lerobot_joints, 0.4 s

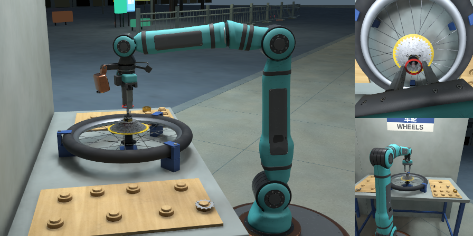R joints 19 -3 99 0 84 -26, 601 -183 196, 0 0 -100, -13 99 0, 43. Camera 884 1357 601, -29 -92 -28, -95 30 0
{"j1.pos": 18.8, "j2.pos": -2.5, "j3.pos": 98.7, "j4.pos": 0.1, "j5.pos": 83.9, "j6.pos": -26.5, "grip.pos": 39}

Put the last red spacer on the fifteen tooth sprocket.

{"j1.pos": 18.8, "j2.pos": -2.2, "j3.pos": 102.6, "j4.pos": 0.1, "j5.pos": 79.7, "j6.pos": -26.5, "grip.pos": 31}
